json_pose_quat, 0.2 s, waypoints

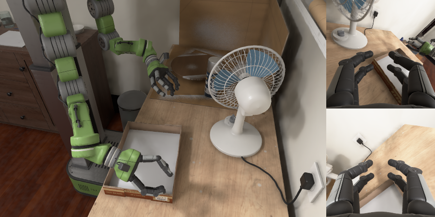R 558 -528 135, 93 -2 -36, -24 -78 -57, 34, tips 18 -25 147, 18 25 147, -18 25 147, -18 -25 147. L 486 -134 169, 63 -69 -36, -55 -72 42, 34, tips 18 25 147, 18 -25 147, -18 -25 147, -18 24 147. Camera 663 -901 746, -20 73 -65, 97 24 -2
{"right": {"position": [0.558, -0.528, 0.135], "rotation": [0.176, -0.777, 0.278, -0.537], "gripper": 0.034, "thumb": [0.018, -0.025, 0.147], "index": [0.018, 0.025, 0.147], "middle": [-0.018, 0.025, 0.147], "ring": [-0.018, -0.025, 0.147]}, "left": {"position": [0.486, -0.134, 0.169], "rotation": [0.341, 0.810, -0.150, 0.454], "gripper": 0.034, "thumb": [0.018, 0.025, 0.147], "index": [0.018, -0.025, 0.147], "middle": [-0.018, -0.025, 0.147], "ring": [-0.018, 0.024, 0.147]}}

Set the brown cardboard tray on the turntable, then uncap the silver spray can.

{"right": {"position": [0.531, -0.525, 0.120], "rotation": [0.111, -0.852, 0.165, -0.484]}, "left": {"position": [0.471, -0.164, 0.125], "rotation": [0.303, 0.852, -0.123, 0.408], "ring": [-0.018, 0.025, 0.147]}}
